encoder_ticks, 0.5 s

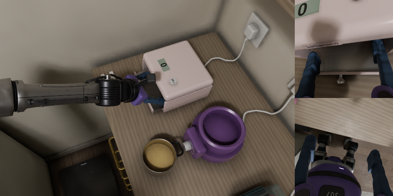R joints 96 9 -83 89 96 -98 81, 445 19 202, 0 0 -100, 0 -100 0, 100. L joints 93 78 -122 80 54 -17 42, 572 641 36, 74 20 -64, 17 -98 -11, 100. Torso joints 169. Camera 393 274 698, 19 45 -87, 93 -38 1
3145,2148,1104,3063,3144,932,2973,100,3105,2939,665,2957,2667,1853,2525,100,169

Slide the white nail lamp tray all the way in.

3144,2148,1104,3063,3143,933,2973,100,3102,2972,687,3006,2599,1814,2555,100,169
